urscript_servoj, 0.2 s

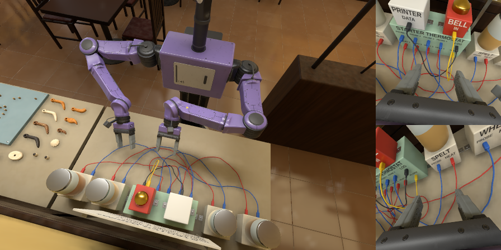R joints 78 89 81 136 -132 -45 -87, 482 -264 144, 71 22 -67, -2 -94 -34, 70. L joints 92 14 85 113 -97 -113 -44, 485 -46 218, 71 0 -71, 0 -100 0, 70. Torso joints 819. Base. Camera 745 72 993, -47 -6 -88, -21 98 5
servoj([1.3680, 1.5577, 1.4086, 2.3791, -2.3079, -0.7870, -1.5227]) # right
rq_move(64) # right
servoj([1.6060, 0.2481, 1.4892, 1.9688, -1.6963, -1.9775, -0.7633]) # left
rq_move(64) # left
set_torso([0.819])
set_base([0.000, 0.000, 0.0000])

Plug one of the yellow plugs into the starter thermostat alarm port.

halt
